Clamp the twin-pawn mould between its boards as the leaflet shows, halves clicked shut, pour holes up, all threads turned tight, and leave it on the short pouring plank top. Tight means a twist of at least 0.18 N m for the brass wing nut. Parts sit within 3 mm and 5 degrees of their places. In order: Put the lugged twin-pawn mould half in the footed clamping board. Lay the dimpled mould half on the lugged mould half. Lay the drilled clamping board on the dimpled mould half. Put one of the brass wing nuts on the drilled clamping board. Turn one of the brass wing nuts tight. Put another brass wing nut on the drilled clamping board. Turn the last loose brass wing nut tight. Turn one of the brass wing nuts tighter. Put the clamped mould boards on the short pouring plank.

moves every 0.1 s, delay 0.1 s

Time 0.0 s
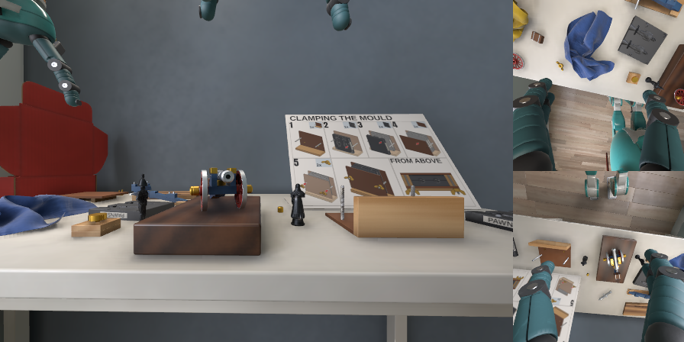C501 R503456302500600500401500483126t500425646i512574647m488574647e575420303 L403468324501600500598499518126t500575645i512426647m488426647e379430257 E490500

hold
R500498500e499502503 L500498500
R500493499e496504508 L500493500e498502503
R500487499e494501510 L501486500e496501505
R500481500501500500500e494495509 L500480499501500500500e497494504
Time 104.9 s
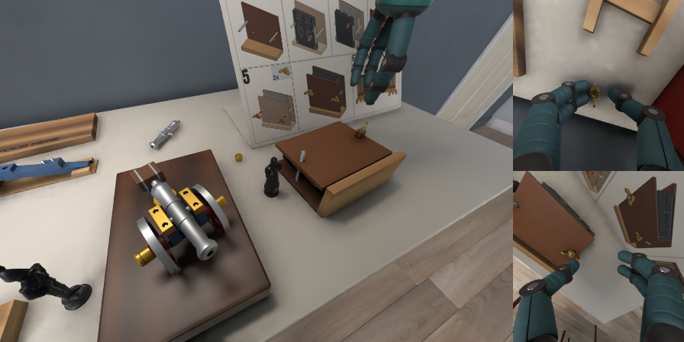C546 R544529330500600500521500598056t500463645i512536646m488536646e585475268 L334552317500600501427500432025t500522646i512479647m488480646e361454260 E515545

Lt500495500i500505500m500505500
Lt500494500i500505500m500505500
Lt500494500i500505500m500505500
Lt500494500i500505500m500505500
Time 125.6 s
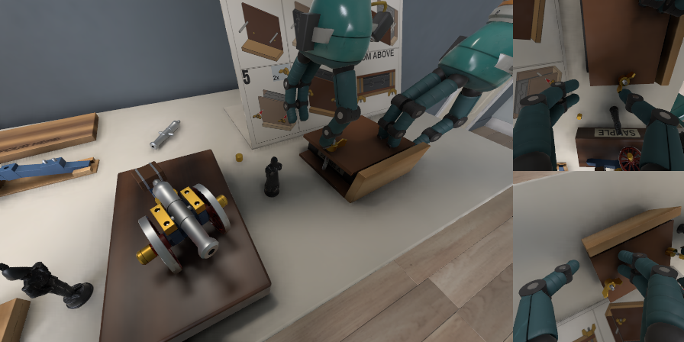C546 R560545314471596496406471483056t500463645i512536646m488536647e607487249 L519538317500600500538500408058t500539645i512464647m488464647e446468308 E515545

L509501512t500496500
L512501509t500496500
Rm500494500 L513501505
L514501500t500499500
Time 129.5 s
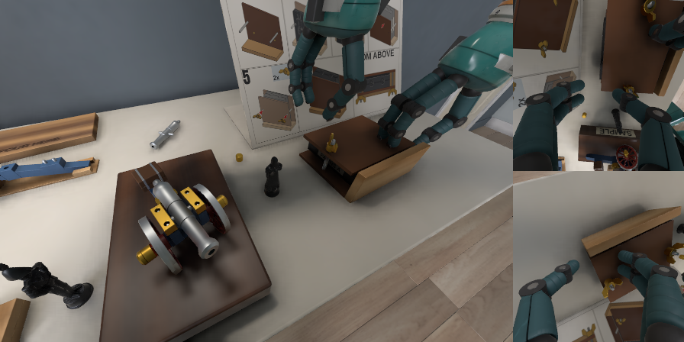C546 R560545314471596496406471483056t500463645i512536646m488536647e607487249 L521530324500600501553500415036t500527645i512474646m488473647e450464307 E515545

Ri500497502 L508468520500458500500t500497499i500502499m500503499
L509468519500458500500t500491497i500507498m500507498
L508471518500458500500t500499500i500501500m500501500
L508474516500457500500t500492498i500506499m500506499
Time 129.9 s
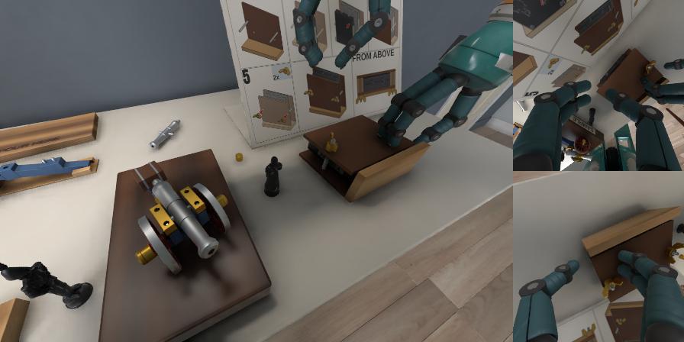C546 R560545314471596496406471483056t500463645i512536647m488536647e607486249 L525516331500600500593500462019t500518644i512482646m488482646e455456306 E515545

Rm500493500 L507477514500457500500t500488496i500509497m500510497
L506482511500458499500t500501500i500500501m500500501
L505485509501458499500t500497499i500504499m500504499
L505489506501457500500t500507503i500496502m500496502
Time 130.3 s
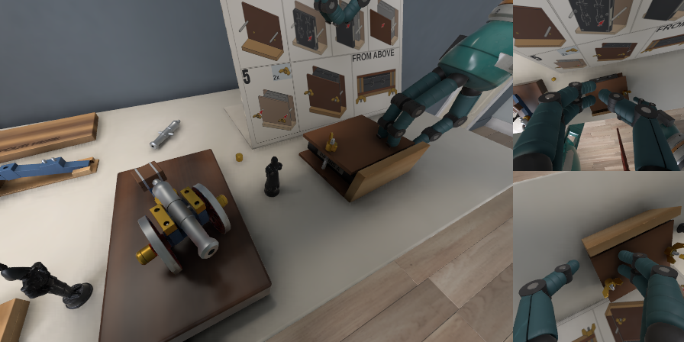C546 R560545314471596496406471483057t500463645i512537647m488537647e607486249 L528505337500600500597500525002t500508642i512489644m488489644e461451304 E515545

L504493503500457500500t500504503
L503497501500458500500
L503500499500458499500i500499501
L502504496500457499500
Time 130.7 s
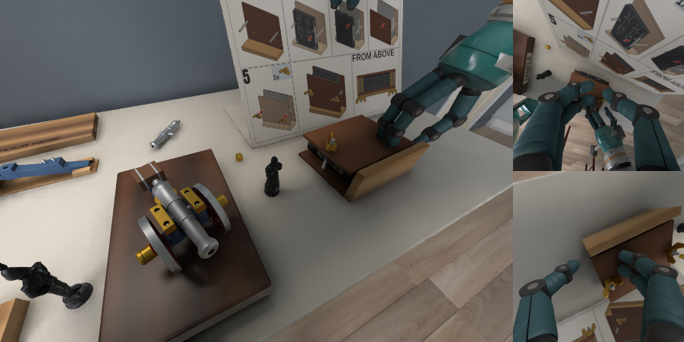C546 R560545314471596496406471483057t500463645i512537647m488537647e607486249 L529501338500600500562500578012t500515645i512486646m488486646e464448302 E515545

Ri500496501 L501507493499457500500
Rm500492499 L500511491499457500500
L500515489500457499500
L499519486500457499500
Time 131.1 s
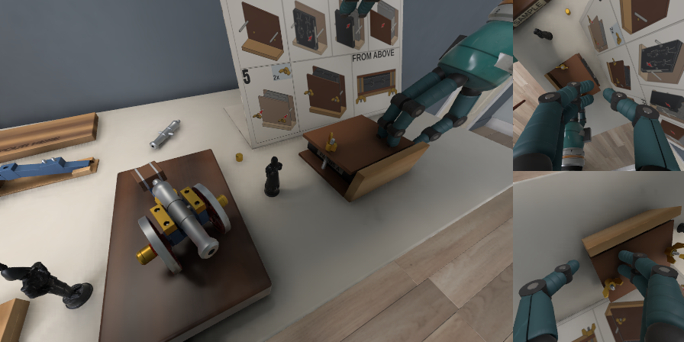C546 R560545314471596496406471483057t500463645i512537647m488537647e607486249 L530504334500600500503500600012t500515646i512486647m488486646e463448303 E515545

L498523483499458499500
Ri500496502 L497527480499457500500
Rm500492500 L497530478499457500500
Ri500495502 L497532476500457499500
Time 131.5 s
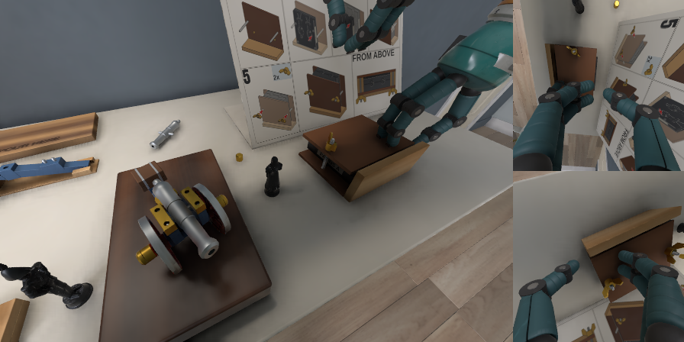C546 R560545314471596496406471483056t500463645i512537646m488536646e607486249 L529513327500600500442500582012t500515646i512486647m488486646e458450305 E515545

L497532476500458499500
Rm500491499 L496531477499460500500
L498528477498466500500e501502500
L502522477497480501500e515474492
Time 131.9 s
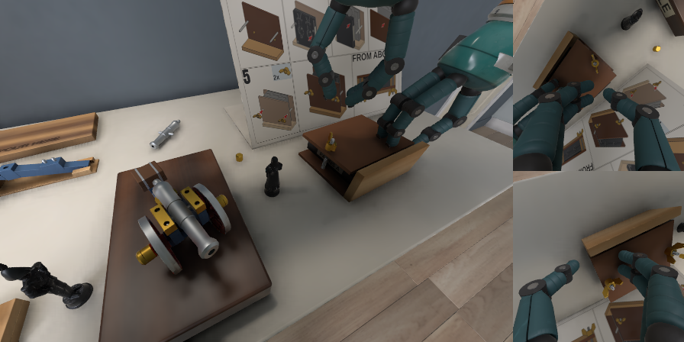C546 R560545314471596496406471483057t500463645i512537647m488537647e607486249 L527526316500600501406500533012t500515646i512486647m488486646e455454306 E515545

L500513488498489501500e527446482
L496503505501490500500e526443477
L495502509502490499500e516467484
Ri500494501 L497504503501492499500e508488492
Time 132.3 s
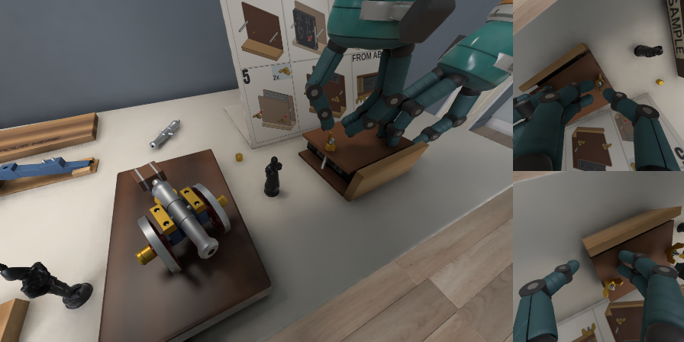C546 R560545314471596496406471483056t500463645i512537647m488536646e607486249 L527532310500600500400500510012t500515646i512486647m488486646e464437300 E515545

Rm500492500 L499505499499495500500e504497497
R501517498 Le502499499
hold
R502517498i500494501
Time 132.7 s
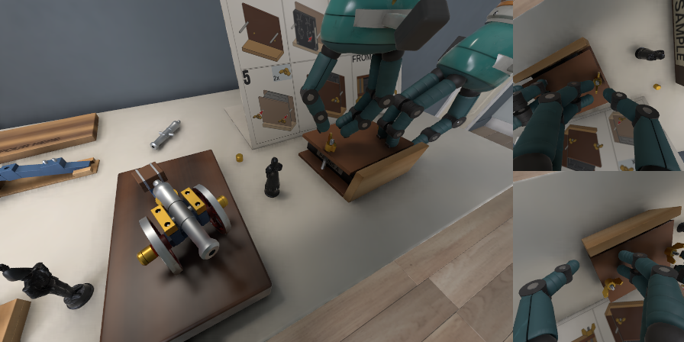C546 R560545314471596496406471483056t500463645i512537647m488535646e607487249 L526534310501600500400501502012t500515646i512486647m488486646e466434297 E515545

Rm500493500
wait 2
L502504501500516501500
L503508500500530501500
Ri500493501m500494501 L503513499500527501500
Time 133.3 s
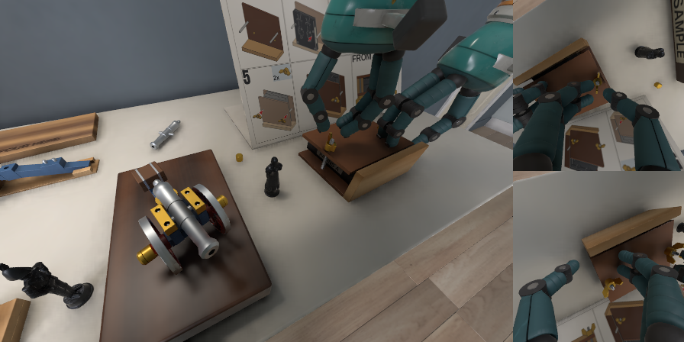C546 R560545314471596496406470483056t500463645i512537647m488535646e607487249 L527534310500600500401500511012t500515646i512486647m488486646e466435298 E515545

L502514500500518500500
L502509500500519500500
L502504501500525500500
L502501501500532500500
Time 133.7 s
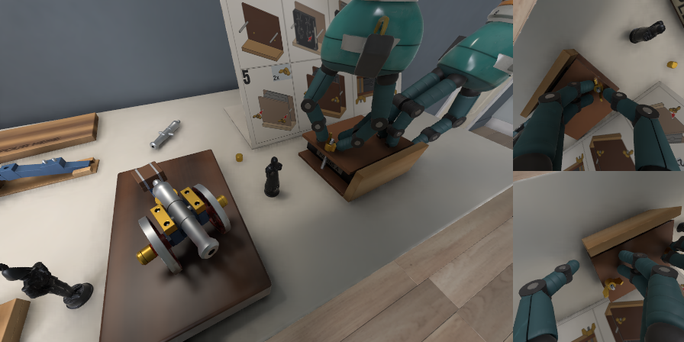C546 R560545314471596496406470483056t500463645i512537647m488536646e607487249 L527538310500600500411500545012t500515646i512486647m488486646e467439299 E515545

L501501500499536500500
L502501500499539500500
Ri500492500 L502501500500539501500
L502501500500539501500
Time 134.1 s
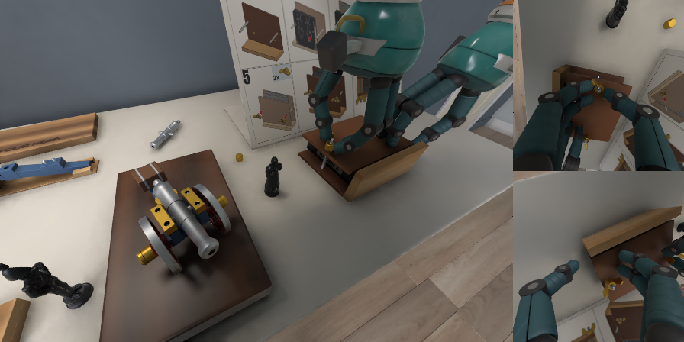C546 R560545314471596496406470483056t500463645i512537647m488536647e607487249 L528539309500600500445500584013t500516646i512485647m488486646e465442301 E515545

L502501499500540500500
Ri500492500 L501501499499539500500
Rm500495500 L501501499499539500500t500499499
Rm500495501 L501501499499540500500
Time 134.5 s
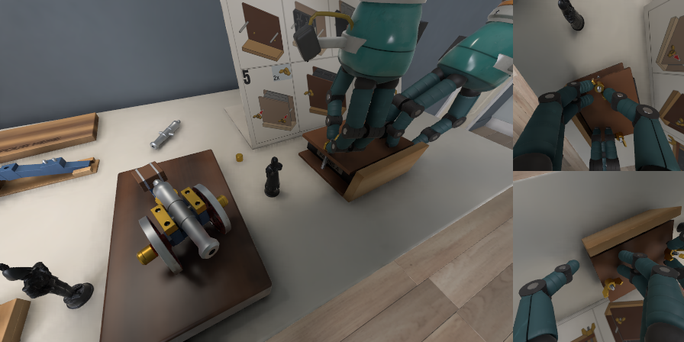C546 R560545314471596496406471483056t500463645i512537647m488535646e607487249 L528539309500600501501499600014t500516646i512485647m488486646e463445302 E515545

Ri500492500 L501501499500540500500
L501501499500540500500
Rm500496501 L501501499500539501500
Ri500491500 L500501499499533501500
